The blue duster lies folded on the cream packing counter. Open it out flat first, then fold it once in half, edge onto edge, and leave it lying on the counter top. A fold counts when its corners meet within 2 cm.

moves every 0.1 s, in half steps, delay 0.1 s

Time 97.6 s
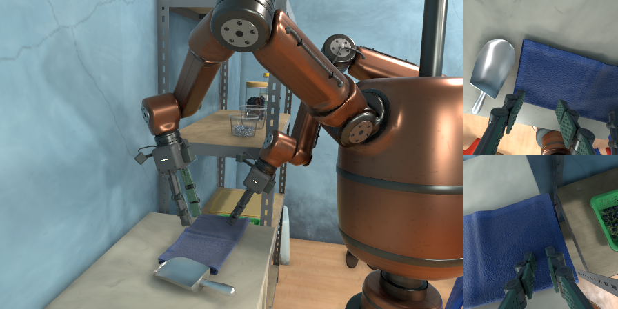C514 R506615515456589512528500596021e582492549 L477593469530595491528500596054e504479418

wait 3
R500500500
hold
R500502500
hold
R500502500500500500496
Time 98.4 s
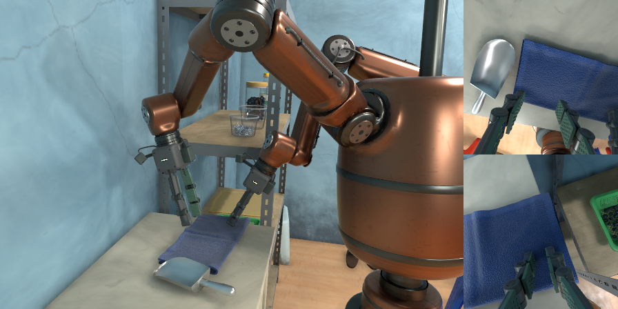C514 R506616515456589512528500596021e581493550 L477593469530595491528500596054e504479418

hold
R499500498500500500491
R499500496
R499502496500500500494
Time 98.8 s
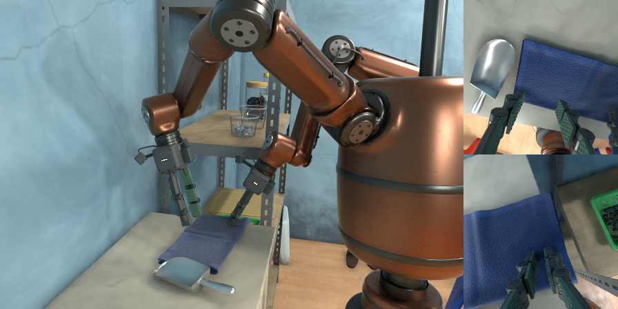C514 R506616515456589512528500596011e581493549 L477593469530595491528500596054e504479418

R499502496500500500494
R499502496
hold
hold
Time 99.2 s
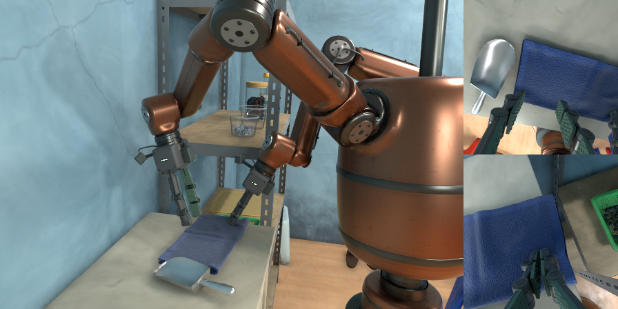C514 R506616515456589512528500596003e581493549 L477593469530595491528500596054e504479418

hold
R502494499
R503490500
R506484498
R510482497
